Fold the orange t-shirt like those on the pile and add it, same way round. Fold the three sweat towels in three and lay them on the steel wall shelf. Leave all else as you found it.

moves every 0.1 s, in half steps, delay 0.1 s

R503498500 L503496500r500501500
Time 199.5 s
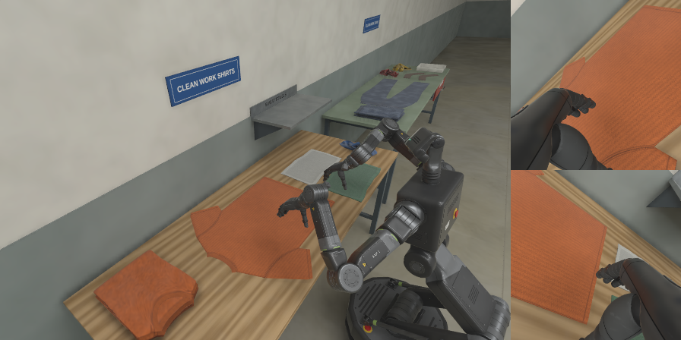C532 R586707550500600500430500572096t515488623i521606624m504606625r487607622l472604602e658656591 L528706485500600500570500428096t515512623i521394624m504394625r487393622l472396602e561708411

R502502506t500506501i500494501m500494500r500494500l500496502 L505500496t500494501i500506501m500506500r500506500l500504502
R503506513500498500500t500511501i500489501m500488500r500488500l500491504 L509506489500498500500t500489501i500511501m500512500r500512500l500509504
R501512520t500511501i500488501m500488500r500488500 L514512483t500489501i500512501m500512500r500512500e510536499
R501514526500496500500t500512500i500488500m500488500r500488500 L516516479500496500500t500488500i500512500m500512500r500512500e515534495
R502518527t500512500i500489500m500488500r500488500l501495503 L516520473t500488500i500511500m500512500r500512500l501505503e521534487
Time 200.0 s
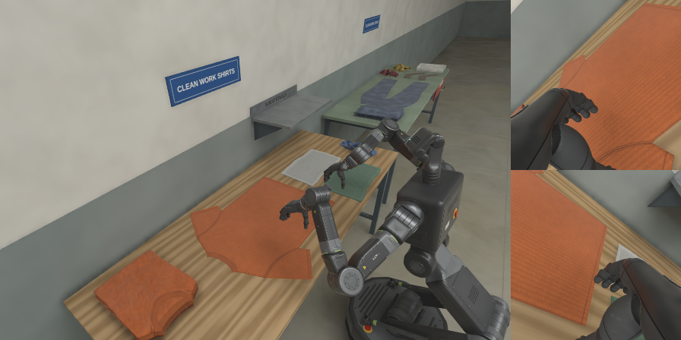C532 R586710553501600500430501571080t515499624i521594626m504595625r488595622l472596606e659658592 L529708483500600500571500429080t515501624i521406626m504405625r488405622l472404606e562712411

R502520530501496502500t500512500i500489500m500488500r500488500l501491503 L517522470498496501500t500488500i500511500m500512500r500512500l501510503e524536488
R500524531501496502500t500513500i500489500m500488500r500488500l501486503 L517526470498496501500t500487500i500511500m500512500r500512500l501514503e526538488
R500526531498496501500t500506500i500493500r500493500l500488501 L518528469500496500500t500494500i500507500m500507500r500507500l500512501e531540487
R502532533500496500500t500509499i500495499m500498499r500495500l500492500 L518532469499496498500t500491499i500505499m500502499r500505500l500507500e534540484
R502534533500496500500t500499500i500498500m500498500l499500500 L517534467500496500500t500501500i500502500m500502500l500501500e538540483
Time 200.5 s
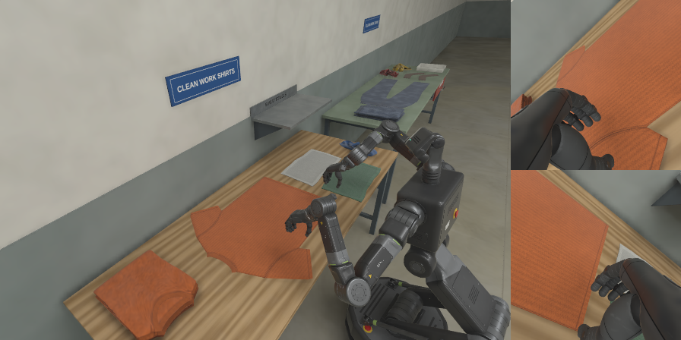C532 R586716560500600500427500568048t515515624i521578626m504578625r488579622l473581609e662662597 L533715475500600501573500432049t515485624i521422626m504422625r488422622l473419609e568722408

R502536533501496502500t500503500i500497500m500496500r500497500l500497500 L515536469500496500500t500497500i500503500m500504500r500503500l500503500e541538481
R502538530500496500500t500506500i500496500m500498500 L512540468498496501500t500494500i500504500m500502500e546534479
R501538528500496500500t502523496i500488498m500494499 L509540471498496501500t501477496i500512498m500505499e547528478
R501540526500496500500t500502500i500499500m500499500 L508542472500496500500t500498500i500501500m500501500e551524477
R503542521500496503500t500495501 L506544474500496500500t500505501e548526483
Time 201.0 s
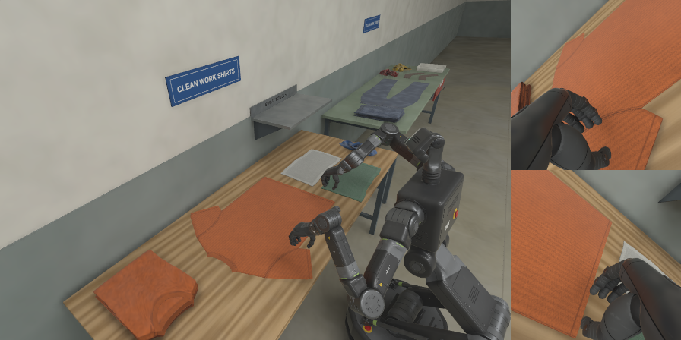C532 R585726568501600500424500565027t516529623i521569624m504574625r488575622l473577609e665668602 L535726467500600500576500435028t516471623i521431624m504426625r488425622l473423609e580731403

R503540519500496503500 L503542476500496500500
R502544514500496500500 L502544477499496498500
R502540514500496500500i500501500 L499540480i500499500
R502542512 L500542482500496500500
R503538510500498500500 L500540484
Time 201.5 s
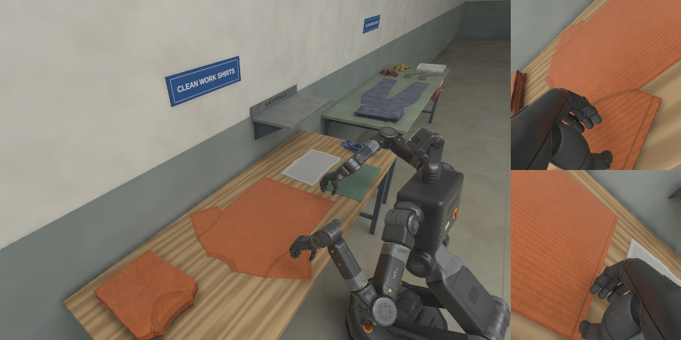C532 R585738573500600500422500563040t515519625i521574625m504574625r488575622l473577609e667675605 L535738460500600500578500437040t515481625i521426625m504425625r488425622l473423609e591739400

R504538507500498500500 L500536487498498501500
R501534507 L498532488498498501500
R501530504500498500500 L497530490
R503524503 L498526491
R504516502 L500516494
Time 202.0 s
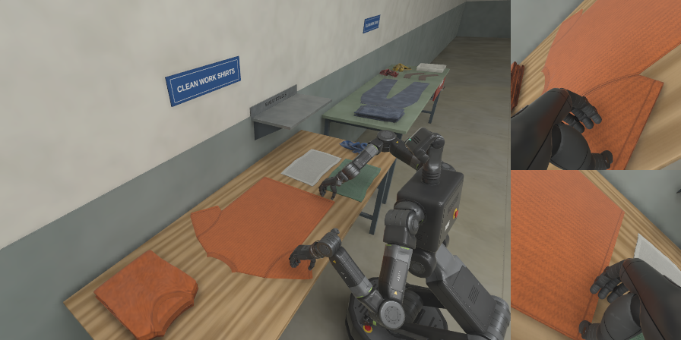C532 R585747574500600500421500561040t515519625i521574625m504574625r488575622l473577609e667681607 L534747457500600500579500439040t515481625i521426625m504425625r488425622l473423609e599745401

R501506502 L502506499
R501500502
hold
L503496500500498500500
hold
hold
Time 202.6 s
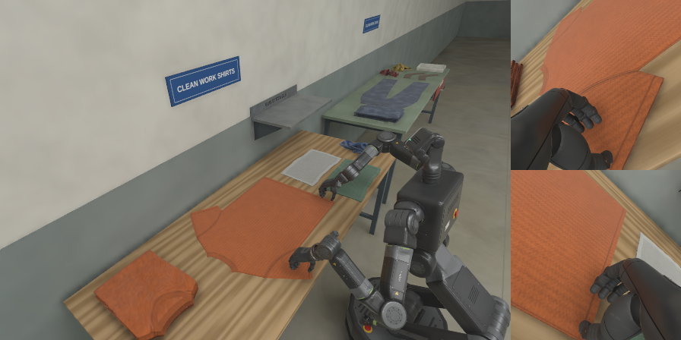C532 R586749575500600500421500561040t515519625i521574625m504574625r488575622l473577609e667682607 L534749457500600500579500439040t515481625i521426625m504425625r488425622l473423609e601746401

hold
hold
R503496500
L503496500
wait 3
R501502502 L501500502
R501506502 L501504502
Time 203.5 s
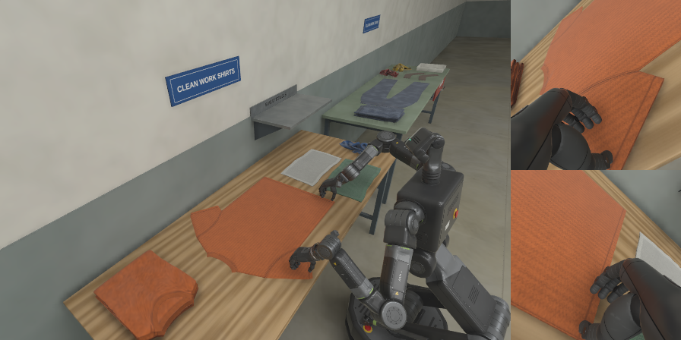C532 R586749574500600500421500561040t515519625i521574625m504574625r488575622l473577609e667682607 L534749457500600500579500439040t515481625i521426625m504425625r488425622l473423609e601746401

R503510500 L501508502
R502512499 L501512502
R500512500 L501512502
R500512500 L500512500
R500510500 L502510499
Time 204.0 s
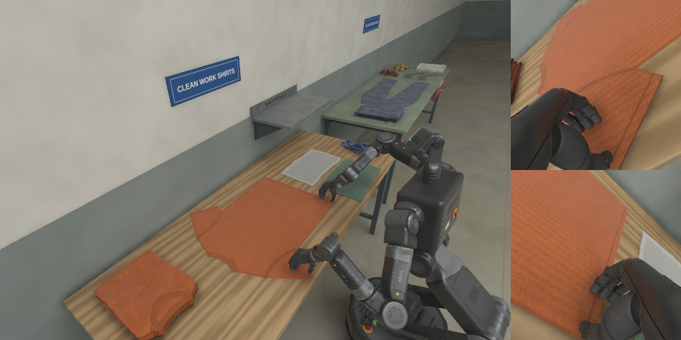C532 R585752575500600500421500561040t515519625i521574625m504574625r488575622l473577609e667684607 L534752457500600500579500439040t515481625i521426625m504425625r488425622l473423609e602747401

R500508500 L503508500
hold
R503500500 L501498502
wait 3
L503500500
R501502502 L503502500
